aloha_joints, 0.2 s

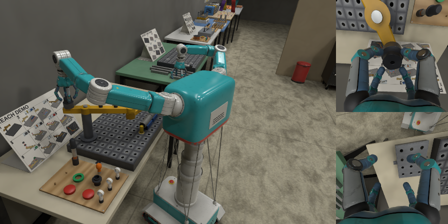R joints 84 83 -65 119 105 -92 -1, 395 -315 180, 0 1 -100, 54 84 1, 80, tips 0 -47 123, 47 0 123, 0 47 123, -47 0 123. L joints 94 82 -75 67 -79 104 166, 494 530 260, 1 1 -100, -94 34 -1, 51, tips 0 33 123, 32 0 123, 0 -32 123, -32 0 123. Torso joints 379. Base. Camera -593 1094 868, 52 -69 -50, -77 -63 7
[1.643, 1.436, -1.301, 1.161, -1.379, 1.814, 2.902, 0.41, 0.000, 0.033, 0.123, 0.032, 0.000, 0.123, 0.000, -0.032, 0.123, -0.032, 0.000, 0.123, 1.473, 1.442, -1.136, 2.074, 1.837, -1.610, -0.021, 0.64, 0.000, -0.047, 0.123, 0.047, 0.000, 0.123, 0.000, 0.047, 0.123, -0.047, 0.000, 0.123, 0.379, 0.000, 0.000, 0.000]

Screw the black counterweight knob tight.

[1.641, 1.438, -1.301, 1.167, -1.377, 1.812, 2.904, 0.41, 0.000, 0.033, 0.123, 0.032, 0.000, 0.123, 0.000, -0.033, 0.124, -0.033, 0.000, 0.123, 1.473, 1.442, -1.136, 2.074, 1.837, -1.610, -0.021, 0.64, 0.000, -0.047, 0.123, 0.047, 0.000, 0.123, 0.000, 0.047, 0.123, -0.047, 0.000, 0.123, 0.379, 0.000, 0.000, 0.000]
